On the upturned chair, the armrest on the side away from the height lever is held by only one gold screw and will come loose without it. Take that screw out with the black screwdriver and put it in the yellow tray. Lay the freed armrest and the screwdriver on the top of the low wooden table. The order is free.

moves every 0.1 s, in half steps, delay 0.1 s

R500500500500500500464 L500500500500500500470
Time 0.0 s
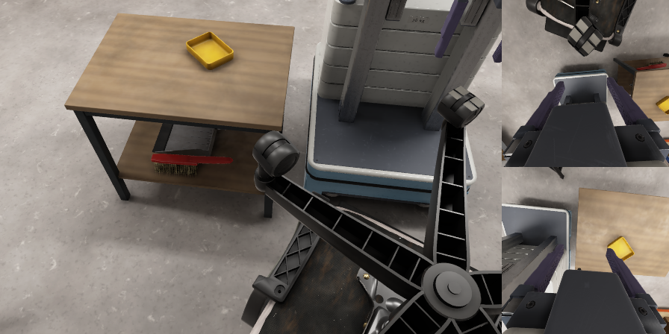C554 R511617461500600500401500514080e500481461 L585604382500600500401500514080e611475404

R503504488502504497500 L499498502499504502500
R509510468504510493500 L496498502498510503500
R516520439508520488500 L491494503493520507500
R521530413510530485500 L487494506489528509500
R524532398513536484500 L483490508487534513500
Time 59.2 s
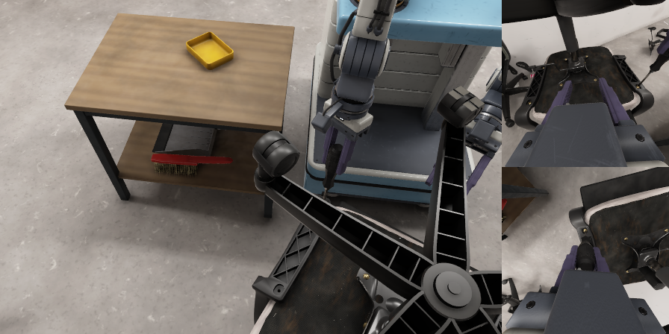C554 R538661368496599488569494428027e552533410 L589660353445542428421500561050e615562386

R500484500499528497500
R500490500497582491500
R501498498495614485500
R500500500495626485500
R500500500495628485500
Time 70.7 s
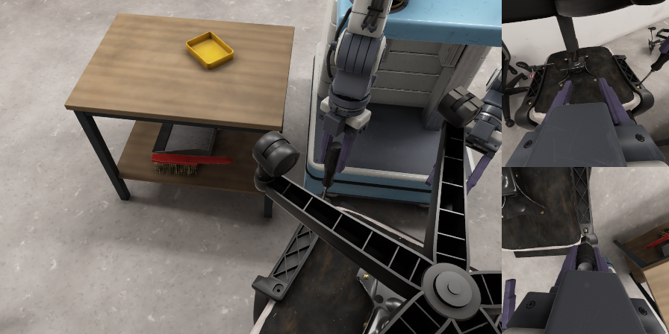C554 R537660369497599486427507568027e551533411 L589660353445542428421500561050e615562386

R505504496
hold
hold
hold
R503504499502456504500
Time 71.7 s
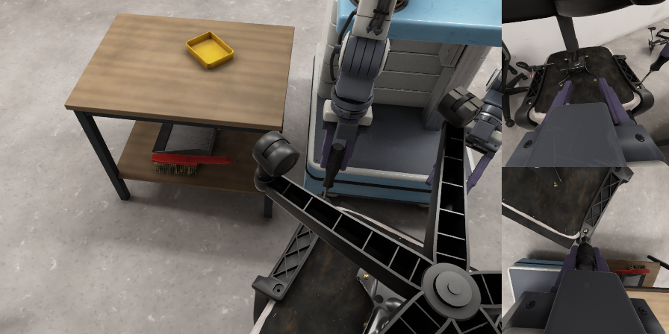C554 R538660368496599487400496504027e552533410 L589660353445542428421500561050e615562386

R502504501507370514500
R502504501506370516500
R501504503506370516500
R501504503506368516500
R499504502506368516500
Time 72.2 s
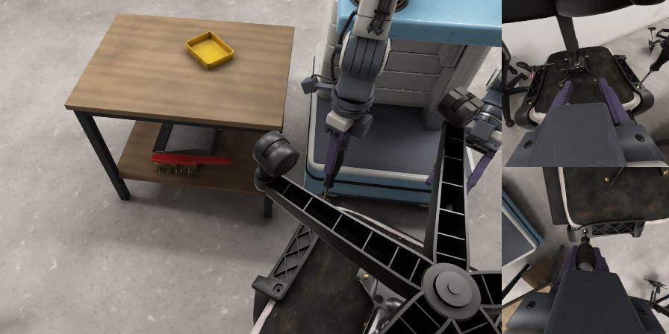C554 R538660368496599487443487419027e552533410 L589660353445542428421500561050e615562386

R499504502506368516500
R499504502506370516500
R500504500506370516500
R500504500505370518500
R500502500505376518500
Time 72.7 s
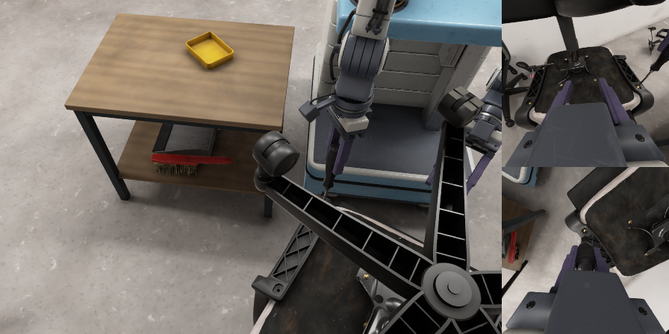C554 R538660368496599488539490408027e552533410 L589660353445541428421500561050e615562386

R500494500504414512500
R498486499501462506500
R498484499499528497500
R500490500497582491500
R500498500495614485500
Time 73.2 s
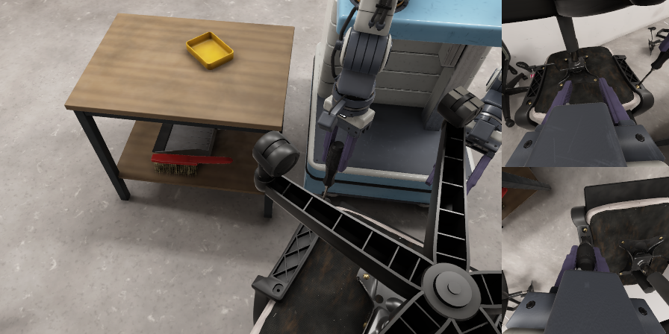C554 R538659368495599488567494426027e553532411 L589660353445542428421500561050e615562386

R500500500494626484500
R500500500494628484500
R500500500495628485500
R501500498495628485500
R501502498497630483500
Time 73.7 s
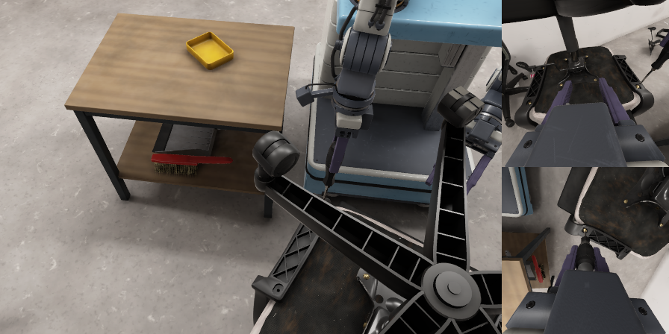C554 R538659368496599488476487404027e552532412 L589660353445542428421500561050e615562386

R501502498494630484500
R500500500494630484500
R500500500494628484500
R500500500494628484500
R500502500495628485500
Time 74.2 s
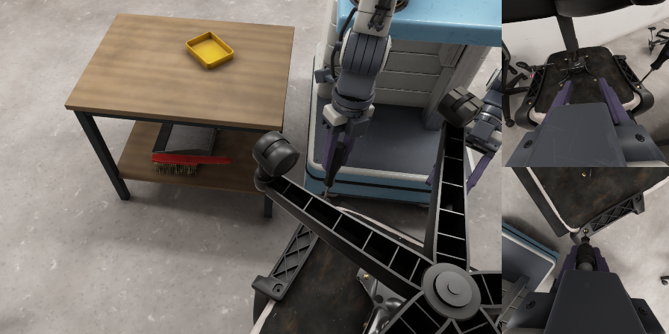C554 R538659368496599488405492469027e552532411 L589660353445542428421500561050e615562386

R502502501497628483500
R501500498494628484500
R501500498494620484500
R500504500495582489500
R500508500499542494500
